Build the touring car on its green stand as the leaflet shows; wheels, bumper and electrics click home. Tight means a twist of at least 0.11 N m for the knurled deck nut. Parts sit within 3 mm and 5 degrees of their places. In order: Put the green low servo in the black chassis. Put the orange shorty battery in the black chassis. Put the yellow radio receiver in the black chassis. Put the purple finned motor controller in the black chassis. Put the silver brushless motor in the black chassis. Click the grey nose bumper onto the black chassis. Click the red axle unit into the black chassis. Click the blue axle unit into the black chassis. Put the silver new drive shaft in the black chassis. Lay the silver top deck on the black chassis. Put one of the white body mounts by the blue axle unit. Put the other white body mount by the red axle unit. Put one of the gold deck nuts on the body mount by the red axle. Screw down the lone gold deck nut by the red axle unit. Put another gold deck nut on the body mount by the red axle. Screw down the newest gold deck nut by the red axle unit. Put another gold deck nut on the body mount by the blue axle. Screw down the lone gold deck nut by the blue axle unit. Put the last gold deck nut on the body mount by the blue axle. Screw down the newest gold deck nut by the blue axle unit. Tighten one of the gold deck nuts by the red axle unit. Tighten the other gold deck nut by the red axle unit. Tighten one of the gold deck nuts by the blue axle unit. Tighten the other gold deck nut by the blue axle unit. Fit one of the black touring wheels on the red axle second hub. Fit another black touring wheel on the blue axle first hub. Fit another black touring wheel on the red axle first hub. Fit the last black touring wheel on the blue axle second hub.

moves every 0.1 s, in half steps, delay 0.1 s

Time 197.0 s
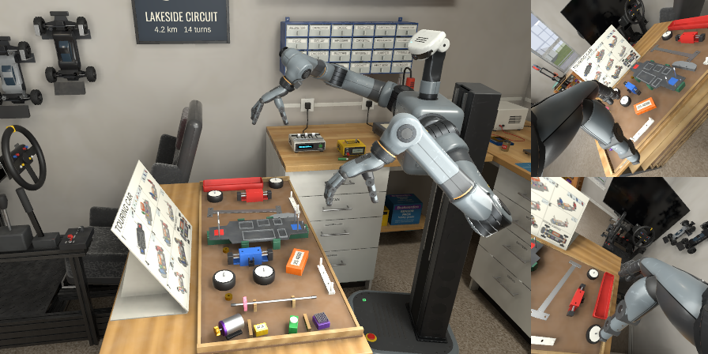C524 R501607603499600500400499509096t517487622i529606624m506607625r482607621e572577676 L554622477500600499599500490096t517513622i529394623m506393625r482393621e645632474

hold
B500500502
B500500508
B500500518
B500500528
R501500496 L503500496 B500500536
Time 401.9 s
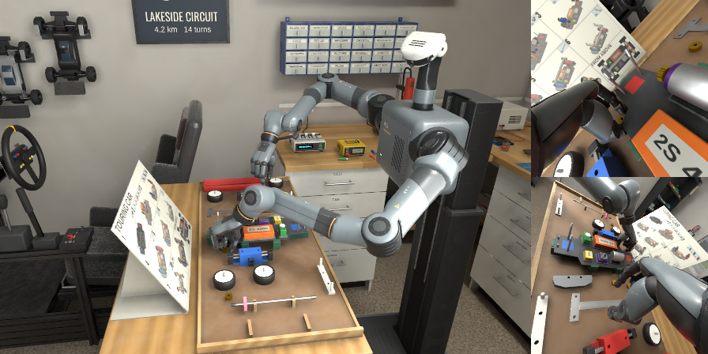C524 R497653572500600500452500412023t517519624i526574625m506544575r487540566e562585663 L467680504499600499599501487006t516469623i525438624m506456569r487460562e571637457

Lt501497500
Li500503499
L500498500t501496499
L500488500t501495499i499504499
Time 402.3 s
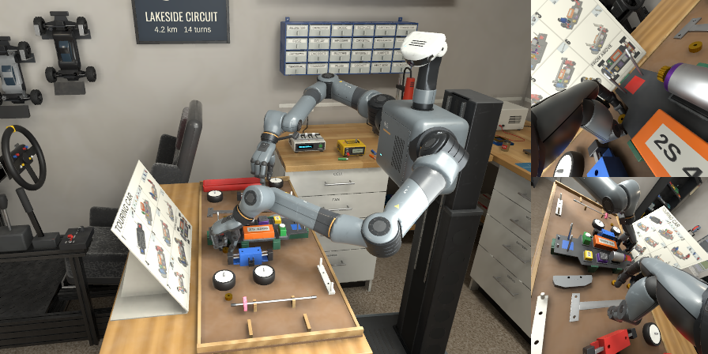C524 R497653572500600500452500412023t517519624i526574625m506544575r487540566e562585663 L467680504499600499599501487006t516469623i525438624m506456567r487459560e571637457

L502470500500502500500
L510446500500506500500r500499499
L525430497500510500500t502497499i500503499r500499500e504472468
L557428491500522500500i500504499
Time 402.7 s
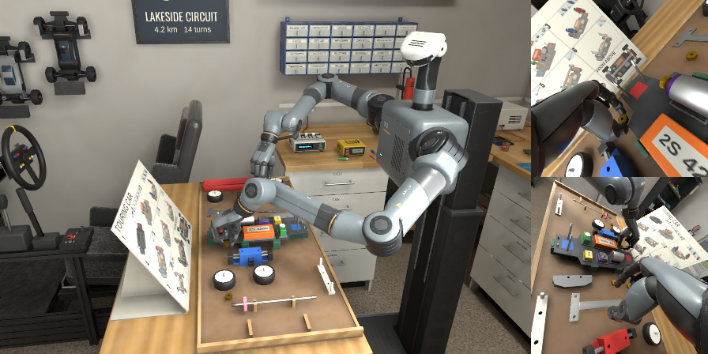C524 R497653572500600500452500412023t517519624i526574625m506544575r487540566e562585663 L468672504499600499599501484005t516468623i525438624m506456567r487458559e570635455

L589440485500534498500t501495499i499505499
L612460482500544498500t500494499i499506499m500500499r500500499
L622480482500548498500t500493498i499507498m500500498r500500498
L626500483500550498500t501492498i499508497m500499498
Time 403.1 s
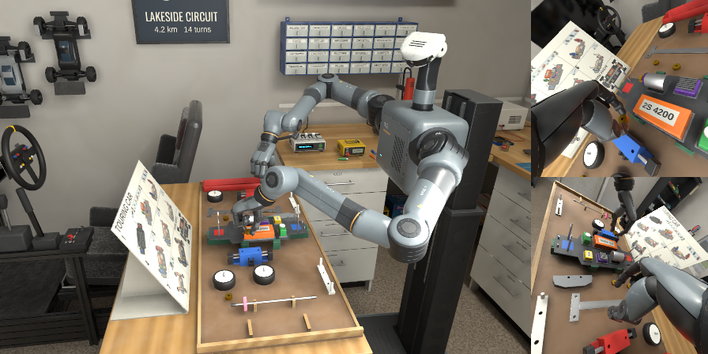C524 R497653572500600500452500412023t517519624i526574625m506544575r487540566e562586663 L488661501499600499591501459005t516468623i525439625m506456566r487458559e581630442

L624516484500550498500t502491498i499509497m500499498r500499498
L619534485500548498500
L609550485498544498500e585460464
L582566488500534498500
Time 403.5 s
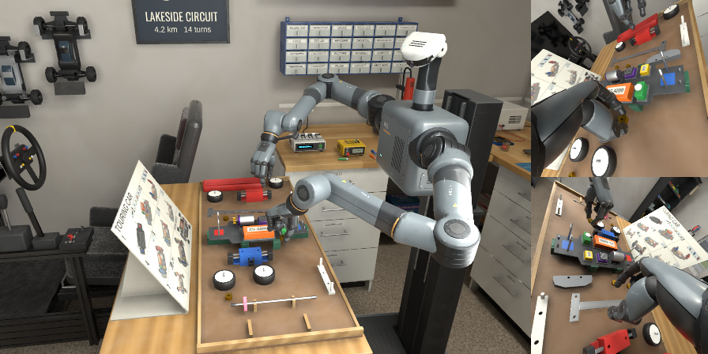C524 R497653572500600500452500412023t517519624i526574625m506544575r487540566e562586663 L514666497498600499572501430005t516468623i525439624m506455564r486457557e602624430

L551574492501522496500
L523560497t502492498i499508498
L506538499t502496499i500504499
L502520500500500500500t502497499m500501501r500501501
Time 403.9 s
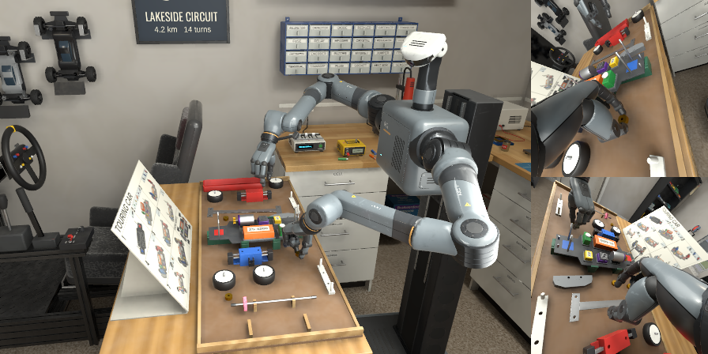C524 R497653572500600500452500412023t517519624i526574625m506544575r487540566e562586663 L523679496500600500561500421005t516468623i525439625m506455564r486457557e611622427

L502508500m500501502r500501502
Lt501496499i500504499m500501503
Lr500501502
hold
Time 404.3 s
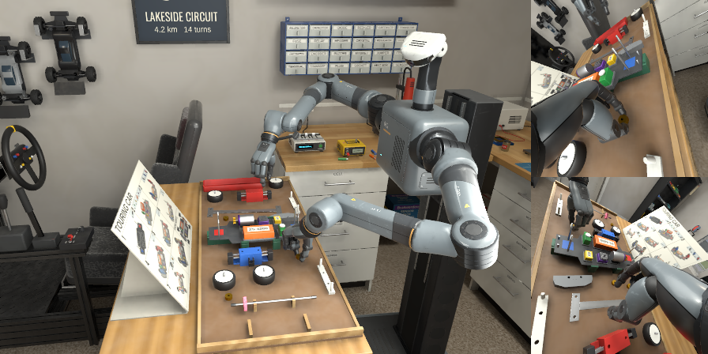C524 R498653572500600500452500412023t517519624i526574625m506544575r487540566e562586663 L524680496500600500561500421005t517469623i525439625m506456566r487458559e611623428

hold
Lt500498499i500502499
Lt501500500i500499500r500499499
Lt500501500
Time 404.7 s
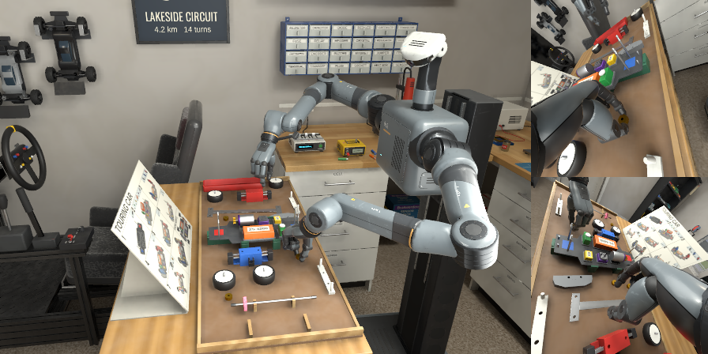C524 R498653572500600500452500412023t517519624i526574625m506544575r487540566e562586663 L523680496500600500561500421006t516469623i525438625m506456567r487459560e611623428

Lt500502500i500498500
Lt500503500i500498500
Lt500503500i500497500
Lt500504500i500496500m500500502r500501502
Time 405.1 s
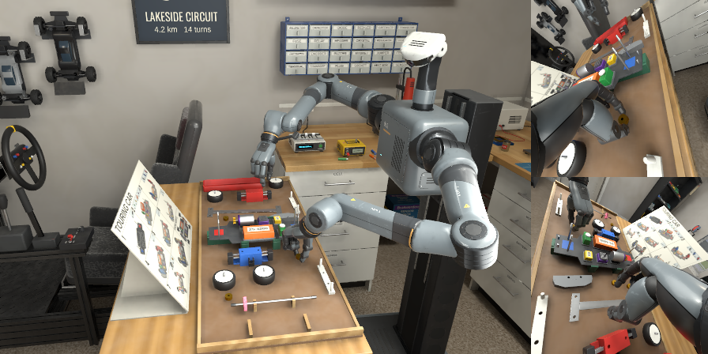C524 R497653572500600500452500412023t517519624i526574625m506544575r487540566e562586663 L523681496500600500561500421009t517472623i525436625m506456567r487458559e611623428

Lm500500505r500501505
Lm500500506r500502506
Lm500500505r500501505
Lm500500503r500501503
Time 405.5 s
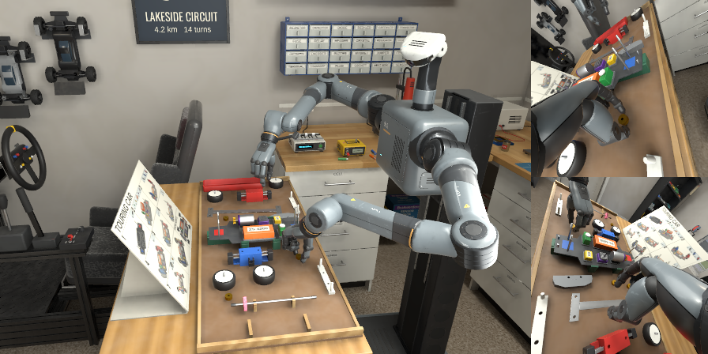C524 R497653572500600500452500412023t517519624i526574625m506544575r487540566e562586663 L523681496500600500561500421014t517475623i525433625m506456572r487460564e611623428

Lm500500502r500500502
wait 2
R502492498t500499500 L500486500
R507486495500496500500 L498470498
R521492486500486500500 L487450491
